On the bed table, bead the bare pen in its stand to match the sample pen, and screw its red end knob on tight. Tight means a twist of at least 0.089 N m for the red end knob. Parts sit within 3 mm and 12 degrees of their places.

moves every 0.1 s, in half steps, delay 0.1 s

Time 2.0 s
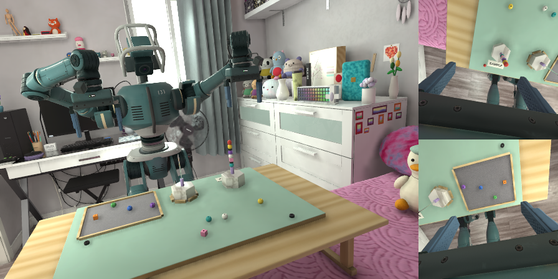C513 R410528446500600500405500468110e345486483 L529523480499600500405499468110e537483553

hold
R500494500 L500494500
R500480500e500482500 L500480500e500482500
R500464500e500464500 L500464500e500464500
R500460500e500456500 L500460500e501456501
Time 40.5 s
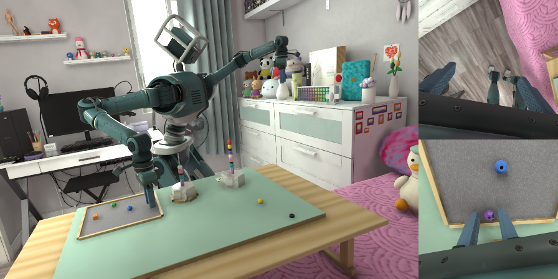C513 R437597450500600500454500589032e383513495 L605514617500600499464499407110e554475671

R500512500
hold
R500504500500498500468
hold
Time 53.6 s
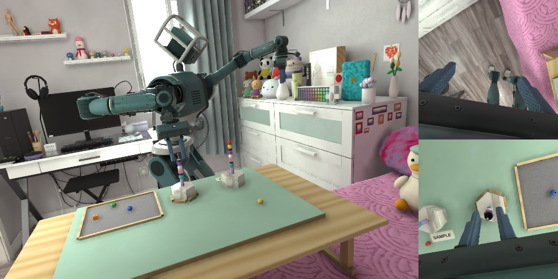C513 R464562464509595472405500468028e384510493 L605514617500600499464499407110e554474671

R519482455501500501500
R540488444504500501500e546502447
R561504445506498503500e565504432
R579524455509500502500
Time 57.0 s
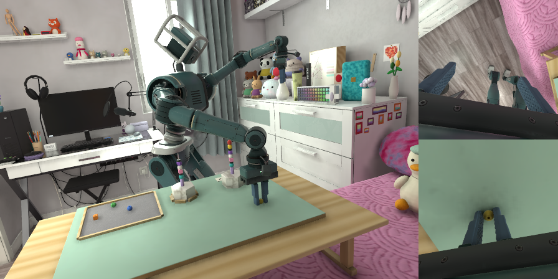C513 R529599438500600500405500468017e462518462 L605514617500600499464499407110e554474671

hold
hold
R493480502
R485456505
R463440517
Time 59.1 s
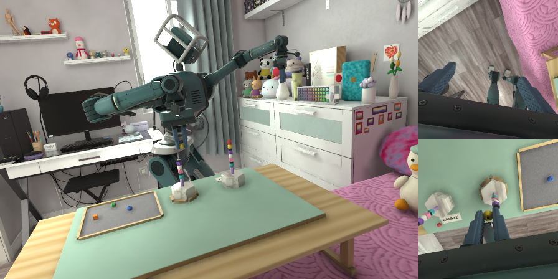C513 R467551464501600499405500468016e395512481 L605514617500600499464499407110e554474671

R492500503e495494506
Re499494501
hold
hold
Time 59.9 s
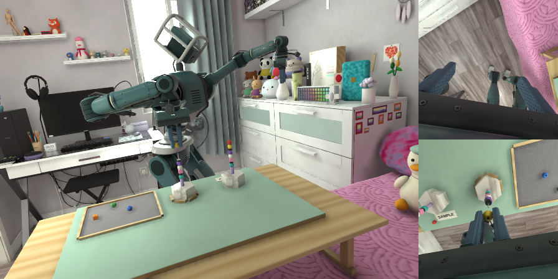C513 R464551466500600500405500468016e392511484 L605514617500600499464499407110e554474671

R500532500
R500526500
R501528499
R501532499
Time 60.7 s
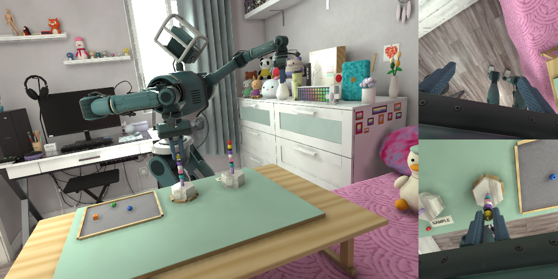C513 R464561466500600500405500468016e391510485 L605514617500600499464499407110e554474671

R500500500500500500513
R500500500
hold
hold
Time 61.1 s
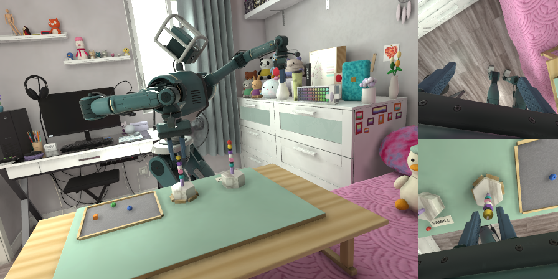C513 R464561466500600500405500468029e391510485 L605514617500600499464499407110e554474671

R499498504
R493490523e491508510
R491482546e485510516
R507490563e497502503
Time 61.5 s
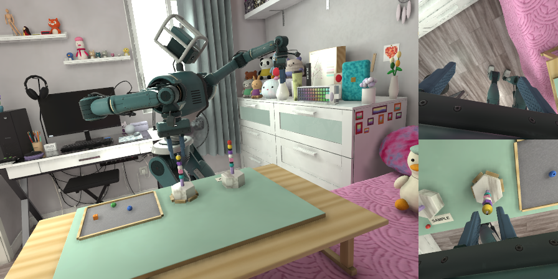C513 R463560469500600500405500468029e390511486 L605514617500600499464499407110e554474671

R534506569e520498478
R562528562
R579542550
R584548547
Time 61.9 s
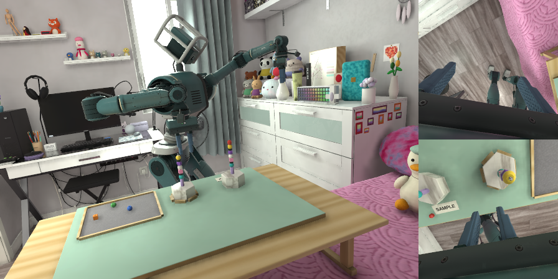C513 R472563482500600499405500468029e394510482 L605514617500600499464499407110e554474670

R586548546
R587548544
R587548544
R587548544
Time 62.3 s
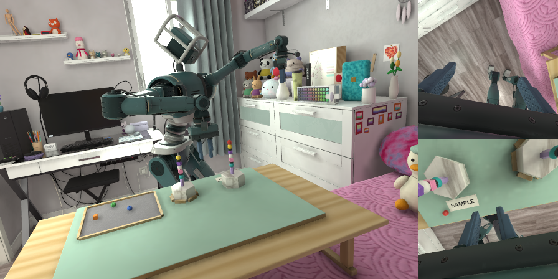C513 R490573492500600500405500468029e417509467 L605514617500600499464499407110e554474671

R585546543
R584546544e625514487
R583546543e619514497
R572538536
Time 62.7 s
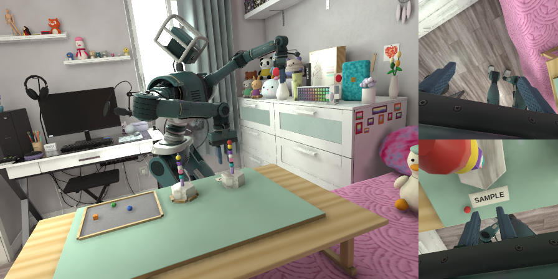C513 R510585503500600500405500468029e451513460 L605514617500600499464499407110e554474671

R552530529
R529516516
hold
hold
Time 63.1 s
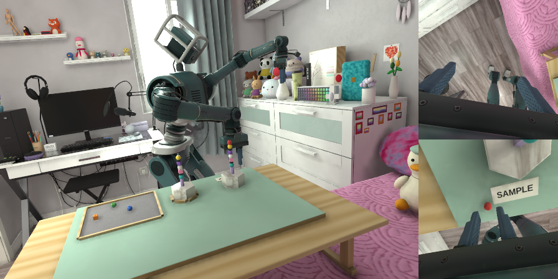C513 R518589507500600500405500468029e460515462 L605514617500600499464499407110e554474671

hold
hold
R500516500
R500532500
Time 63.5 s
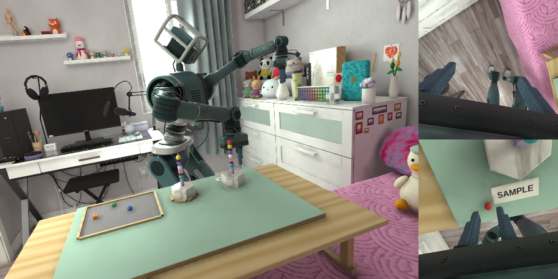C513 R518589507500600500405500468029e460515462 L605514617500600499464499407110e554474671

R500538500
R500532500
R499528501
R500522500
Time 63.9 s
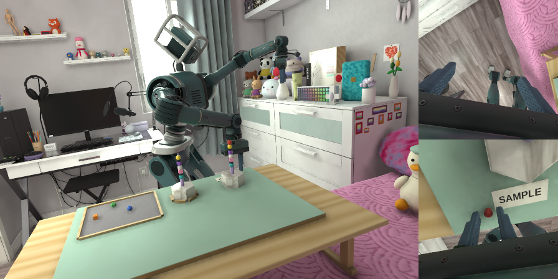C513 R518597507500600500405500468029e461518462 L605514617500600499464499407110e554474671

R500514500
hold
hold
R500506500
R500504500500500500470
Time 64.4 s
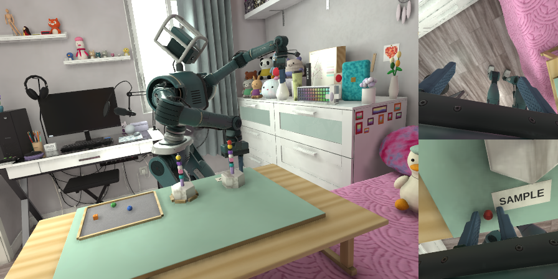C513 R518598507500600500405500468030e462519462 L605514617500600499464499407110e554474671

hold
hold
R503504500
hold
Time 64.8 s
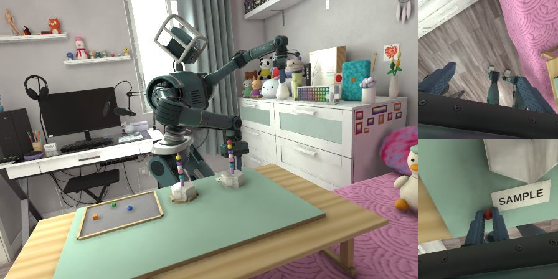C513 R518598507499600499405499468015e462519462 L604514617500600499464499407110e554474671

hold
R496480499
R486458495
R458446486
R432448476
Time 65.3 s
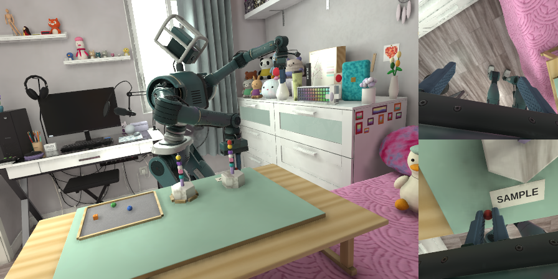C513 R515592506500600500405500468015e456516461 L605514617500600499464499407110e554474671

R421448468
R421450465
R423450460501500501500
R429446454
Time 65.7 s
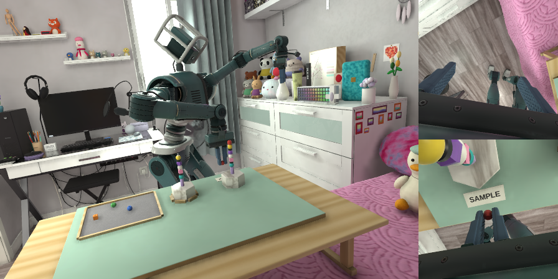C513 R501583500500600500405500468015e438512461 L605514617500600499464499407110e554474671

R435446449
R439444445
R444444443e413500545
R443444440e420512546
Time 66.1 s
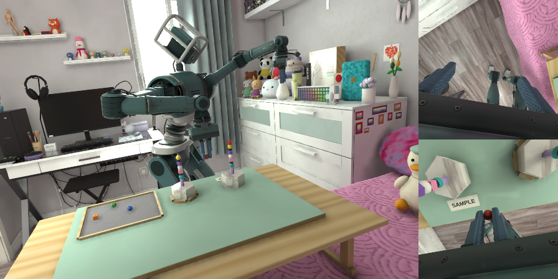C513 R485569488500600500405500468015e410509470 L605514617500600499464499407110e554474671

R443444440e431512543
R443442440e441510541
R444444443
R446448443
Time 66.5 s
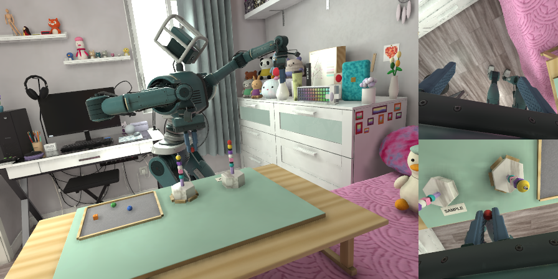C513 R474558477500600500405500468015e399511477 L605514617500600499464499407110e554474671

R452466451
R464486465
R481496480
hold
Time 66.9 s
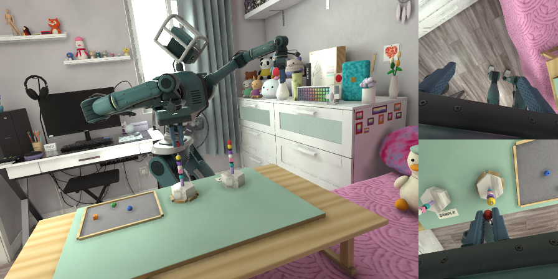C513 R464551466500600500405500468015e392512483 L605514617500600499464499407110e554474671

hold
hold
R501518501
R501532501
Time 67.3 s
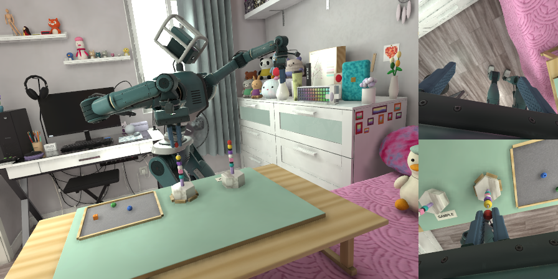C513 R464552466500600500405500468015e392512484 L605514617500600499464499407110e554474671

R500532500
R500524500
R500518500
R500516500
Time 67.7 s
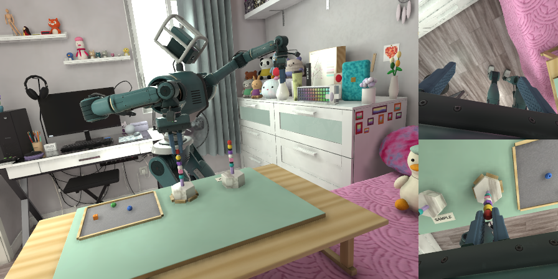C513 R464557466500600500405500468015e391511484 L605514617500600499464499407110e554474671

R500510500
hold
hold
R500508500501544499500
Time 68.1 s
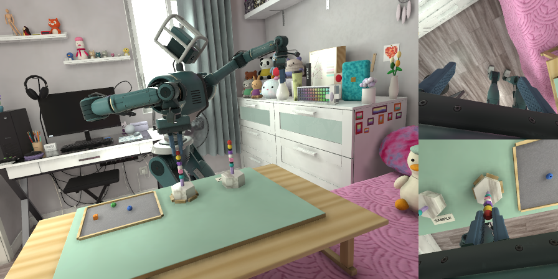C513 R464558466500600499405500468015e391511484 L605514617500600499464499407110e554474671

R500508500501590499500
R500508500501612501500e501496499
R499508499501614501500e500502500
R499508499500614500500e499502501
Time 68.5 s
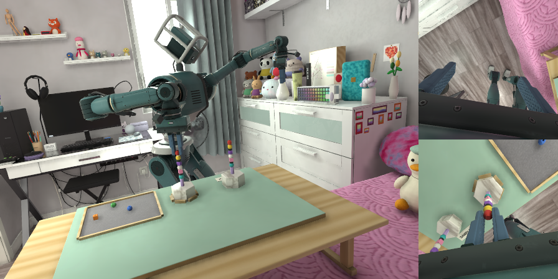C513 R464558466500600500408500540015e391511485 L605514617500600499464499407110e554474671

R497508500500612500500e497500503
R499508501501614501500
R499508501501612501500
R499508501501614501500e500500500
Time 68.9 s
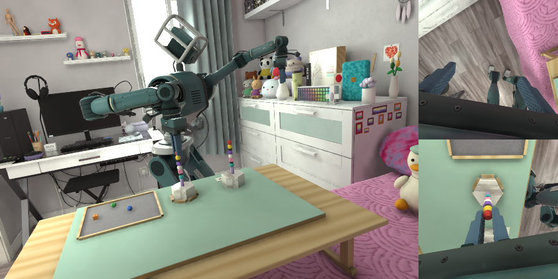C513 R464558466500600499457501590015e391510485 L605514617500600499464499407110e554474671

R499508501501614501500e501502499
R499508501501614501500e500502500
R499506501501612501500e497496500
R499506501501612501500
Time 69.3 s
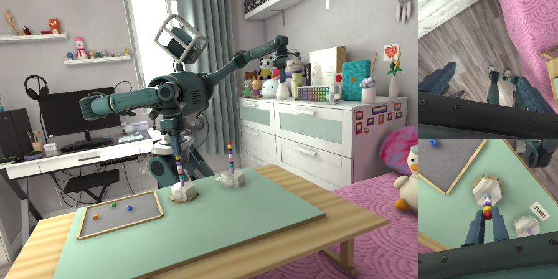C513 R464558466500600499547500588015e391510485 L605514617500600499464499407110e554474671

R500506503501614501500e500500500
R500506503500614500500
R500506503500614500500e499500501
R500506503503612500500
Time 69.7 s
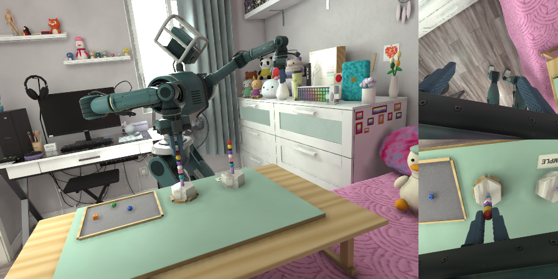C513 R464558466500600499594500535014e391510485 L605514617500600499464499407110e554474671

R500506503503612500500e501500501
R501506501501614501500
R501506501501614501500e500502500
R501506501501612501500
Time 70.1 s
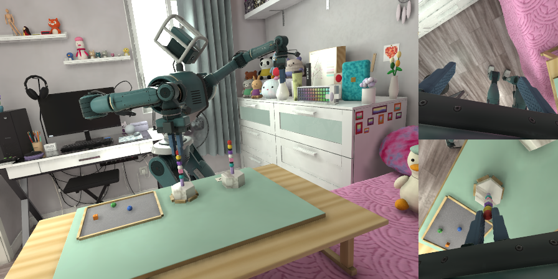C513 R464558466500600500589500455014e391509485 L605514617500600499464499407110e554474671

R500506500501614501500
R500506500501612501500e499496499
R500506500500606500500
R500506500501568501500
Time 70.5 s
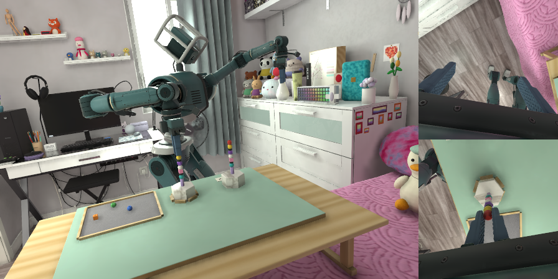C513 R464558466500600499519499402014e391508485 L605514617500600499464499407110e554474671

R500506500501526501510
hold
hold
hold
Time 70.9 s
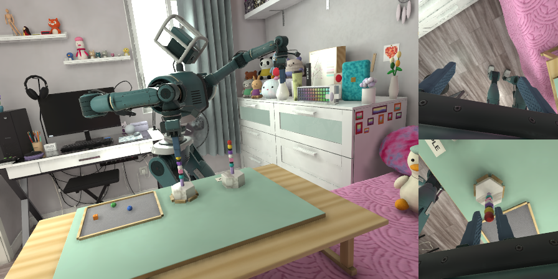C513 R464559466500600500508500400024e391508485 L605514617500600499464499407110e554474671

R501498501500492500500
R501500501500452500500e499506499
R499500501500410500500
R499500501500388500500e497504500
